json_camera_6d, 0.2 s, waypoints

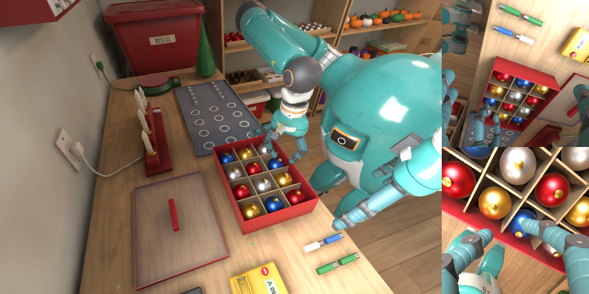R 172 18 582, 3 70 71, -80 -41 44, 76, tips 0 -34 148, 12 14 146, -12 103 128. L 248 87 350, -13 56 82, -80 43 -42, 126, tips 0 75 145, 12 -74 147, -12 -74 147. Base. Camera 534, -4 -72 -69
{"right": {"position": [0.172, 0.018, 0.582], "rotation": [-0.599, 0.584, -0.548, -0.800, -0.411, 0.437], "gripper": 0.076, "thumb": [0.000, -0.034, 0.148], "index": [0.012, 0.014, 0.146], "middle": [-0.012, 0.103, 0.128]}, "left": {"position": [0.248, 0.087, 0.350], "rotation": [0.584, 0.709, -0.395, -0.802, 0.427, -0.418], "gripper": 0.126, "thumb": [0.000, 0.075, 0.145], "index": [0.012, -0.074, 0.147], "middle": [-0.012, -0.074, 0.147]}, "base": [0.000, 0.000, 0.000]}

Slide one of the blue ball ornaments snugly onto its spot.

{"right": {"position": [0.169, 0.006, 0.602], "rotation": [-0.590, 0.611, -0.527, -0.804, -0.391, 0.448], "gripper": 0.071, "thumb": [0.000, -0.030, 0.146], "index": [0.012, 0.015, 0.147], "middle": [-0.012, 0.104, 0.128]}, "left": {"position": [0.248, 0.087, 0.350], "rotation": [0.584, 0.708, -0.396, -0.802, 0.427, -0.418], "gripper": 0.126, "thumb": [0.000, 0.075, 0.145], "index": [0.012, -0.074, 0.147], "middle": [-0.012, -0.074, 0.147]}, "base": [0.000, 0.000, 0.000]}
